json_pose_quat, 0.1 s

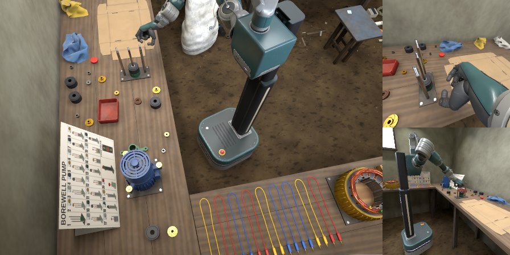R 398 -429 956, 39 33 -86, 64 -77 0, 14, tips 17 26 107, 17 66 108, 6 43 74, -10 40 66, -22 39 59. Base. Camera 678 564 2036, -22 -37 -90, -88 47 3
{"arm": {"position": [0.398, -0.429, 0.956], "rotation": [0.091, -0.907, -0.328, -0.249], "gripper": 0.014, "thumb": [0.017, 0.026, 0.107], "index": [0.017, 0.066, 0.108], "middle": [0.006, 0.043, 0.074], "ring": [-0.010, 0.040, 0.066], "little": [-0.022, 0.039, 0.059]}, "base": [0.000, 0.000, 0.000]}

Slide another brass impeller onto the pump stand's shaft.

{"arm": {"position": [0.372, -0.388, 0.939], "rotation": [0.089, -0.916, -0.306, -0.246], "thumb": [0.017, 0.026, 0.106], "index": [0.017, 0.065, 0.107], "middle": [0.006, 0.044, 0.074], "ring": [-0.010, 0.040, 0.067], "little": [-0.021, 0.039, 0.059]}}
